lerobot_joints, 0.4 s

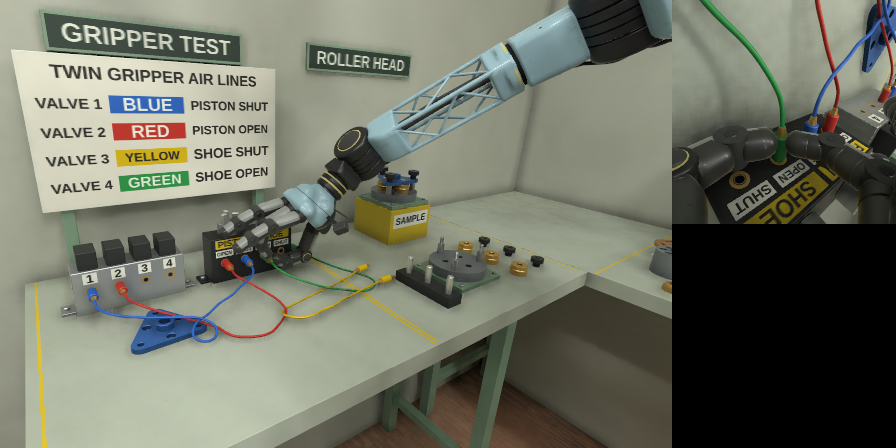R joints 64 90 54 73 -22 35 -99, 821 -290 41, 45 52 -72, 27 69 67, 5, tips 0 -18 159, 30 95 176, 0 11 160, -30 95 176. Torso joints 743. Camera 418 326 369, 37 -87 -33, -91 -41 5
{"j1.pos": 64.0, "j2.pos": 90.4, "j3.pos": 54.1, "j4.pos": 73.3, "j5.pos": -22.4, "j6.pos": 34.8, "j7.pos": -99.5, "grip.pos": 4, "thumb_x.pos": 0.0, "thumb_y.pos": -17.7, "thumb_z.pos": 159.0, "index_x.pos": 30.3, "index_y.pos": 94.8, "index_z.pos": 176.0, "middle_x.pos": 0.0, "middle_y.pos": 11.1, "middle_z.pos": 160.5, "ring_x.pos": -30.3, "ring_y.pos": 94.7, "ring_z.pos": 176.3, "t1.pos": 742.5}

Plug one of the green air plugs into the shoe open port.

{"j1.pos": 63.8, "j2.pos": 90.3, "j3.pos": 54.1, "j4.pos": 73.1, "j5.pos": -22.3, "j6.pos": 34.8, "j7.pos": -99.2, "grip.pos": 5, "thumb_x.pos": 0.0, "thumb_y.pos": -18.7, "thumb_z.pos": 159.0, "index_x.pos": 30.3, "index_y.pos": 94.0, "index_z.pos": 176.2, "middle_x.pos": 0.0, "middle_y.pos": 11.5, "middle_z.pos": 161.1, "ring_x.pos": -30.3, "ring_y.pos": 94.5, "ring_z.pos": 176.4, "t1.pos": 742.7}
